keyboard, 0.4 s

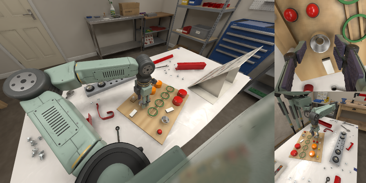R 30 451 330, 0 100 0, 53 0 -85, 55. Base. Head -29 48. Camera 505, 0 74 67, 100 0 0

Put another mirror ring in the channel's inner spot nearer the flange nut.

> f9
